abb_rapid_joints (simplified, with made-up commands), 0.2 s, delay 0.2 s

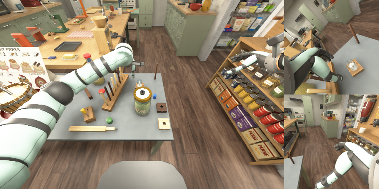R joints 31 63 20 126 97 -117 122, 487 -352 316, 41 49 -77, 76 -64 0, 81, tips 13 -21 96, 18 100 97, 3 101 98. L joints 79 32 -52 78 71 -93 85, 646 52 159, 2 -6 -100, -100 2 -2, 56, tips 12 -5 104, 20 -73 105, 5 -74 105. Torso joints 222. Base. Head 0 42. Camera 155 -1 540, 63 0 -77, 0 -100 0
T_ROB_R: MoveAbsJ [30.9,63.2,20.1,125.8,96.8,-116.8,122.2], v10, fine, tool0;
T_ROB_R: g_MoveTo 80.6;
T_ROB_R: Set_thumb [12.9,-21.3,96.5];
T_ROB_R: Set_index [18.2,100.4,97.5];
T_ROB_R: Set_middle [3.4,101.4,98.3];
T_ROB_L: MoveAbsJ [79.2,31.8,-52.0,78.2,70.8,-92.7,84.7], v10, fine, tool0;
T_ROB_L: g_MoveTo 55.9;
T_ROB_L: Set_thumb [12.5,-5.2,104.4];
T_ROB_L: Set_index [19.7,-73.5,105.3];
T_ROB_L: Set_middle [5.4,-73.8,104.8];
Set_torso [221.7];
Set_base [0.0,0.0,0.0];
Set_head [0.0,41.9];

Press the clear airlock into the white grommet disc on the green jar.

T_ROB_R: MoveAbsJ [30.9,63.3,20.0,125.9,96.8,-116.8,122.3], v10, fine, tool0;
T_ROB_R: Set_thumb [13.5,-22.0,96.7];
T_ROB_R: Set_index [18.3,101.0,96.8];
T_ROB_R: Set_middle [3.9,101.3,97.9];
T_ROB_L: MoveAbsJ [80.5,21.7,-55.4,62.4,64.9,-83.5,74.0], v400, fine, tool0;
T_ROB_L: g_MoveTo 56.2;
T_ROB_L: Set_thumb [12.5,-4.8,104.4];
T_ROB_L: Set_index [19.6,-73.7,105.3];
T_ROB_L: Set_middle [5.4,-74.0,104.8];
Set_head [-0.2,41.9];
